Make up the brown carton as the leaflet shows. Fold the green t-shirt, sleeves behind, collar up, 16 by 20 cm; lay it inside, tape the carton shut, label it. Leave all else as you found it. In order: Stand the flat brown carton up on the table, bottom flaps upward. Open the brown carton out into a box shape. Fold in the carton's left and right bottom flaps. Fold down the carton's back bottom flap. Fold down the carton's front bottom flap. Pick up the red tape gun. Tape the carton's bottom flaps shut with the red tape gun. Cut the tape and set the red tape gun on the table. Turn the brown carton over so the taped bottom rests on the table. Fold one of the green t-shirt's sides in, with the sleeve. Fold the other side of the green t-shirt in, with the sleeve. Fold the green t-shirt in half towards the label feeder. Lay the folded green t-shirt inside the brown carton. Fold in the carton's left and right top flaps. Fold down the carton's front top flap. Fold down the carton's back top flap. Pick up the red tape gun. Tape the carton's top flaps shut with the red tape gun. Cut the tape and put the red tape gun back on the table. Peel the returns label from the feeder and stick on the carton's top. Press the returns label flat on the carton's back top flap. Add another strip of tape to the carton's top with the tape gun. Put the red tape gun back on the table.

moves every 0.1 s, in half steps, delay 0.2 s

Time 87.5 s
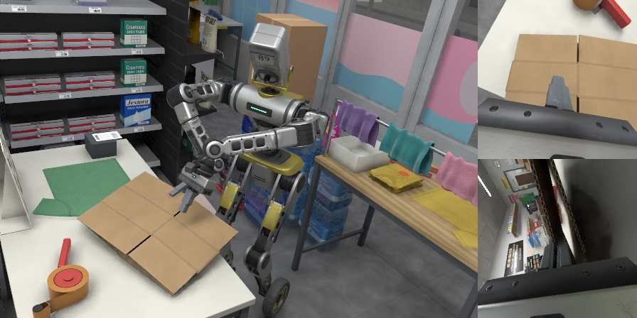C528 R465706573437523426515597518003e462637639 L479692532465587464428500569000e566633573

R500456500e500456500 L501456502e500456500
R500458500e500458500 L500460500e500458500
R500458500e500458500 L500460500e500458500
R500462500e502460499 L500462500e500460500
R500470500e503468496 L500470500e500466500
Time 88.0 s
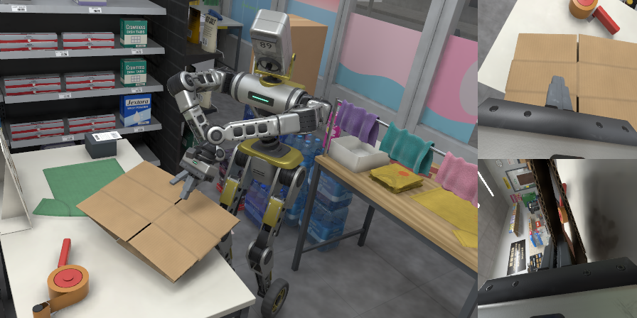C528 R465694573437522426514597517003e462625639 L479680532465587464428500569000e566621573

R500484500 L500484500e497478499
L500496500
hold
hold
hold
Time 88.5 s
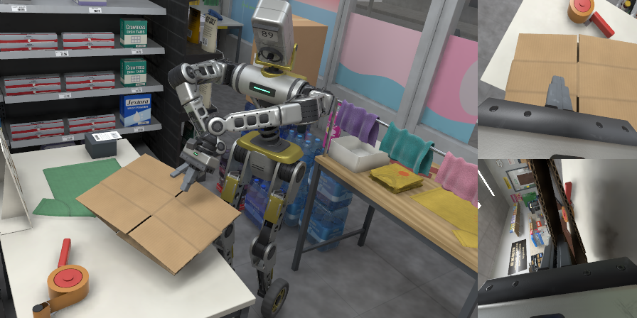C528 R465690573437522426514597517003e462621639 L479676532465587464428500569000e566616573

hold
R504480500509500491500 L532476497508496494500
R510464502519500481500 L562454493514492488500
R515456503523500479500 L573442494518490486500
R516458505523500479500 L574446496519490484500
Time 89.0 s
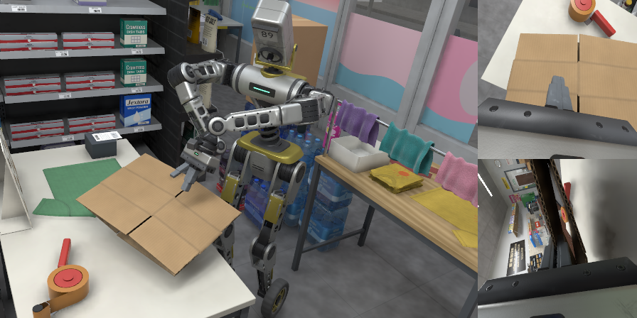C528 R465687573438530427519596523003e460615641 L483672531469589467426500568000e570613572

R513458504523500479500 L572446492517490485500
R513456504523500479500 L572444492517492485500
R515456503523500479500 L573444494519492484500
R515458503523500479500 L572448495518490486500
R515464503521500480500 L565458496514490488500
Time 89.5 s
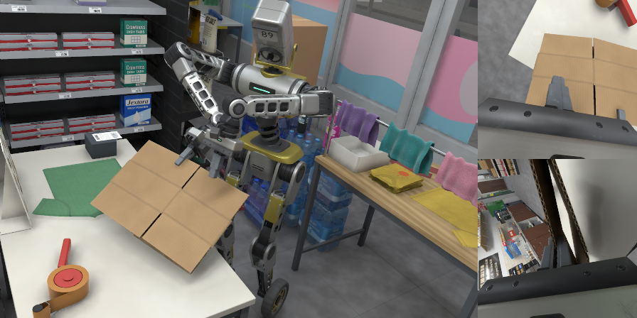C528 R470675574447558438537581544003e456601650 L504657529484597480421500561000e578606572

R515470503519500481500 L562470498512492492500
R515474503519500481500 L560474498510492493500
R517474502519500481500 L561476500510492493500
R517476502521500480500 L559476501510492493500
R516476505522500482500e504494500 L558476499510492493500
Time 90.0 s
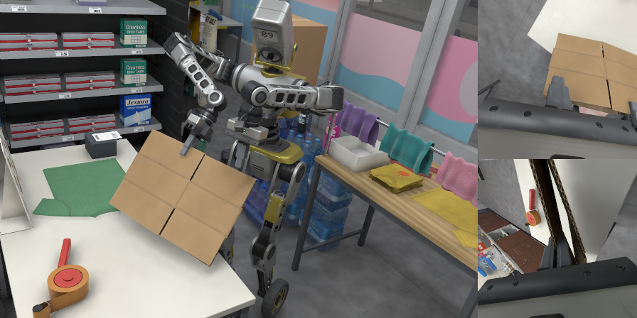C528 R474667575460579453551561560003e454597654 L521647529494599491416500554000e586603572

R516474505520500483500e507496496 L559474497508492494500
R518474504519500481500e505502493 L555476498509492495500
R517486507521502480500e506510486 L534486501
R515498508524504481500e511516478 L511496499
R514502506526506480500e514520475 L500500500501500497500
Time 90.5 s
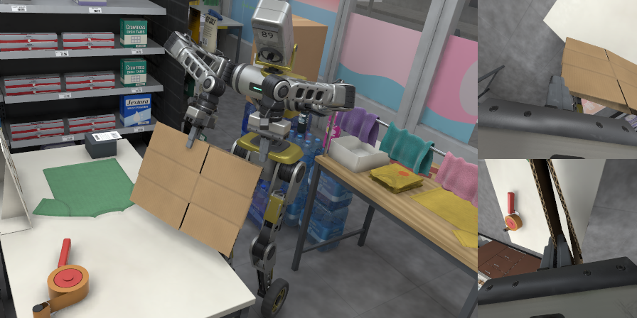C528 R479660577476593472560537571003e456597653 L537640529499600500412499548000e593601572

R517502507526506480500e514520475
R517500507526506480500
R517500507524506481500
R512498505514502488500
hold
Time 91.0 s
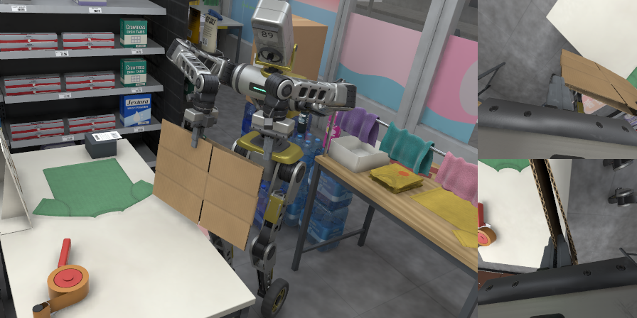C528 R483660579494600498568505573003e460603646 L537640529500600500412500548000e592601572

hold
hold
R499500498
hold
B503500500
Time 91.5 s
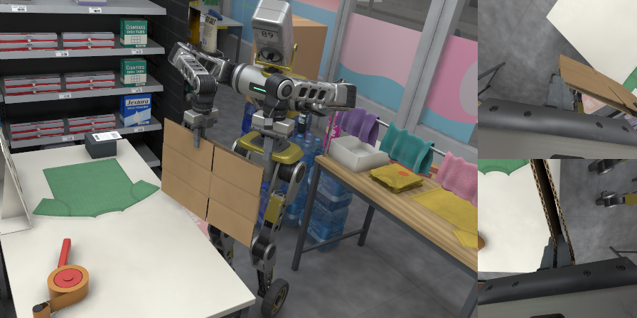C528 R484660579497600502569500573003e460604645 L537640529500600500412500548000e592601572

B512500500
R500500500502500499500 B525500500
B537500500
B548500500
B556500500
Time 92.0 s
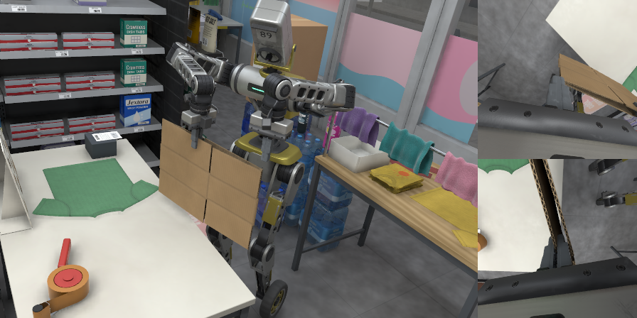C528 R480660574497600503569500573003e455604637 L533640523500600500412500548000e587601564

R499500498 B560500500
B562500500
B561500500
B557500500
L501500502 B550500500
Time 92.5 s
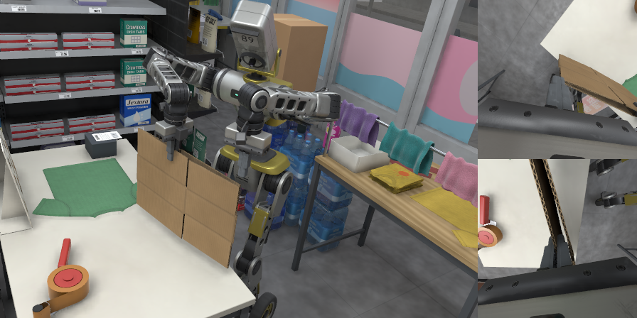C528 R463661546497600503569500573003e437604610 L516640496500600500412500548000e569601537

B541500501
B530500501
B518500500
hold
hold
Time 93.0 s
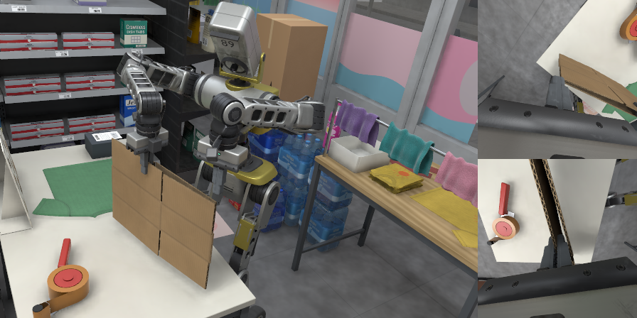C528 R450661527497600503569499573003e426604592 L503640476500600500412500548000e558601520

R502512504 L480516515508504512500 B500500500
R500530500 L456536523518510522500
R498540496 L447544525524512526500
R499534498497500499500 L452542525522512525500
R503518501497500499500 L473554518513508516500
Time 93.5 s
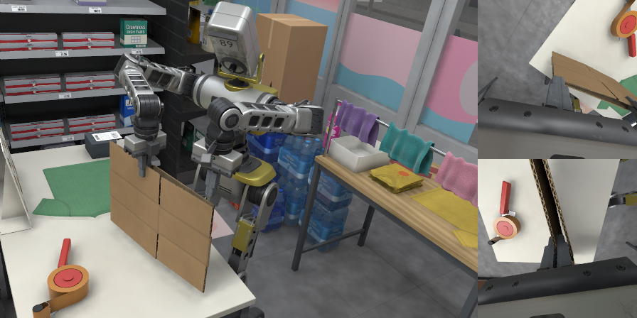C528 R449665526497600503569500573003e425606592 L496645479490599509415486551000e557606518

L493572508
L501580502
L503578501
L504578503e513526495
L502572504
